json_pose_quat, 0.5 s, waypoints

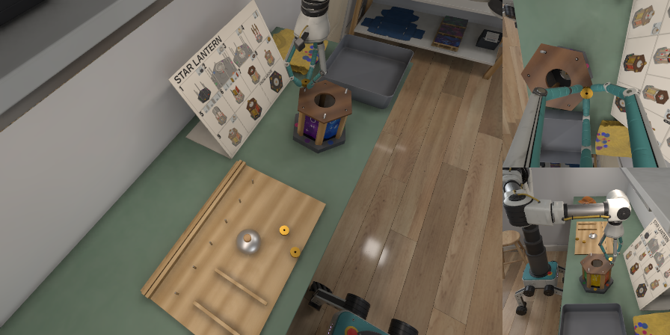R 524 -516 171, 0 0 -100, 89 -45 0, 19, tips 0 -14 199, 14 9 199, -15 9 199. Base. Camera 312 67 706, 33 -41 -85, -86 -51 -8
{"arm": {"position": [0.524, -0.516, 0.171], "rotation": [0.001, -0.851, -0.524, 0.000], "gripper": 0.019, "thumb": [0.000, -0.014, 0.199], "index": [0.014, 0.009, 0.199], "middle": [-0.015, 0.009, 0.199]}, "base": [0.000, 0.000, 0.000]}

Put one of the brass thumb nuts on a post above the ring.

{"arm": {"position": [0.523, -0.514, 0.165], "gripper": 0.005, "thumb": [0.000, -0.005, 0.196], "index": [0.000, 0.001, 0.194], "middle": [-0.002, 0.001, 0.194]}}
